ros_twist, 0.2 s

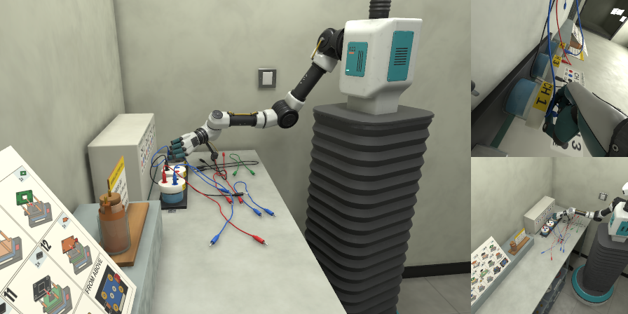R 637 -353 89, 89 -32 -32, 35 93 6, 0, tips 16 35 106, 19 54 109, 6 45 63, -10 43 55, -22 42 50. Base. Camera 953 867 512, -42 -85 -33, -89 45 0

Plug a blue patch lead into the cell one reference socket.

twist: {linear: {x: -0.002, y: -0.004, z: -0.015}, angular: {x: 0.00, y: 0.00, z: 0.00}}
gripper: {position: 0.000}
thumb: {thumb_x: 0.000, thumb_y: 0.001, thumb_z: -0.005}
index: {index_x: 0.000, index_y: 0.000, index_z: 0.000}
middle: {middle_x: 0.000, middle_y: 0.000, middle_z: 0.000}
ring: {ring_x: 0.000, ring_y: 0.000, ring_z: 0.000}
little: {little_x: 0.000, little_y: 0.000, little_z: 0.000}
cmd_vel: {linear: {x: 0.000, y: 0.000}, angular: {z: 0.00}}
